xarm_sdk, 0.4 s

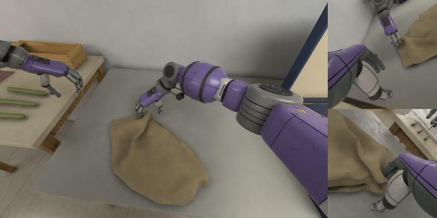R 555 60 33, 5 1 -100, -22 98 0, 66, tips 14 6 125, 21 87 125, 4 87 125, -13 88 122. L 536 345 182, 0 0 -100, -43 90 0, 50, tips 15 -14 124, 21 -79 125, 4 -79 125, -13 -79 122. Base. Head 0 50. Camera 174 0 516, 64 0 -77, 0 -100 0
right.set_servo_cartesian([554.9, 60.4, 32.6, 179.9, 2.9, -167.6])
right.set_gripper_position(583)
right.move_thumb(14.5, 6.4, 124.7)
right.move_index(20.6, 87.3, 125.1)
right.move_middle(4.1, 87.3, 125.3)
right.move_ring(-12.7, 87.7, 121.6)
left.set_servo_cartesian([535.8, 345.0, 182.0, -180.0, 0.0, -154.5])
left.set_gripper_position(443)
left.move_thumb(14.8, -14.1, 124.0)
left.move_index(21.2, -78.8, 125.3)
left.move_middle(4.2, -79.5, 125.5)
left.move_ring(-12.9, -79.3, 121.8)
base.move(0.0, 0.0, 0.0)
head.move(0.0, 50.0)

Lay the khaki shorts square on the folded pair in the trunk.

right.set_servo_cartesian([553.7, 68.5, 31.2, 175.0, 2.9, -169.1])
right.set_gripper_position(504)
right.move_thumb(14.9, 10.8, 124.8)
right.move_index(20.6, 81.5, 125.0)
right.move_middle(4.1, 81.5, 125.3)
right.move_ring(-12.6, 81.5, 121.6)
left.set_servo_cartesian([535.8, 344.9, 182.0, -180.0, 0.0, -154.5])
left.set_gripper_position(442)
left.move_thumb(14.9, -14.6, 124.0)
left.move_index(21.2, -78.3, 125.3)
left.move_middle(4.2, -78.9, 125.5)
left.move_ring(-12.8, -79.2, 121.8)
head.move(0.0, 49.9)
